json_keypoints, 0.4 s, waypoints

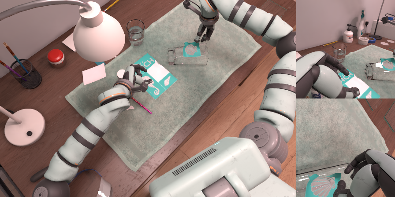R 509 -474 857, -9 54 -84, -13 -84 -53, 9, tips 15 24 90, 14 55 92, 5 36 62. L 528 -205 915, -28 -69 -67, -93 37 0, 18, tips 13 -18 104, 13 -61 105, 5 -36 62. Camera 236 84 1658, 28 -29 -92, -71 -71 0
{"right": {"points": [519.1, -539.3, 957.7, 510.5, -462.2, 865.1, 506.6, -486.4, 849.8], "thumb": [14.6, 23.8, 90.4], "index": [14.5, 54.6, 91.9], "middle": [4.9, 36.2, 62.2]}, "left": {"points": [561.5, -122.6, 995.1, 510.5, -198.1, 914.7, 546.0, -212.4, 914.8], "thumb": [12.8, -17.8, 104.3], "index": [12.8, -60.9, 105.3], "middle": [4.8, -36.3, 61.8]}}

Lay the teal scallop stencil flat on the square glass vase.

{"right": {"points": [522.5, -555.8, 983.3, 514.0, -478.3, 890.9, 510.0, -503.3, 875.1], "thumb": [14.7, 24.0, 90.4], "index": [14.2, 54.9, 91.9], "middle": [4.8, 36.2, 62.0]}, "left": {"points": [561.5, -122.6, 995.0, 510.5, -198.1, 914.7, 546.0, -212.5, 914.7], "thumb": [13.0, -18.0, 104.9], "index": [12.7, -60.4, 105.9], "middle": [4.8, -36.7, 61.5]}}
